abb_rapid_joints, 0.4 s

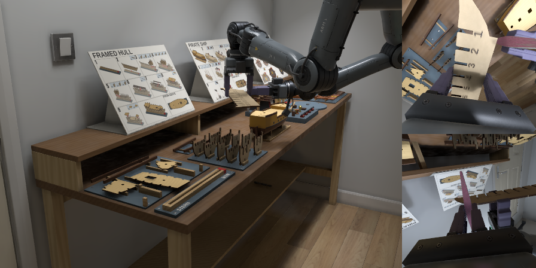R joints -18 25 -31 102 3 16 12, 426 -75 1016, 82 57 -1, -57 82 0, 16. L joints 10 -6 -27 100 -2 -111 155, 433 32 1025, 0 0 -100, -82 -57 0, 69. Torso joints 774. Base. Camera -147 1286 1277, 48 -83 -28, -86 -50 -1
T_ROB_R: MoveAbsJ [-17.8,24.7,-30.6,101.6,2.7,15.8,11.7], vmax, fine, tool0;
T_ROB_R: g_MoveTo 15.6;
T_ROB_L: MoveAbsJ [10.1,-6.0,-27.4,99.7,-1.8,-111.2,154.7], vmax, fine, tool0;
T_ROB_L: g_MoveTo 69.2;
Set_torso [773.7];
Set_base [0.0,0.0,0.0];

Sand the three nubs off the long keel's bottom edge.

T_ROB_R: MoveAbsJ [-16.9,21.4,-33.0,100.9,3.5,14.2,8.8], vmax, fine, tool0;
T_ROB_R: g_MoveTo 0.3;
T_ROB_L: g_MoveTo 59.6;
Set_base [0.0,0.1,0.0];
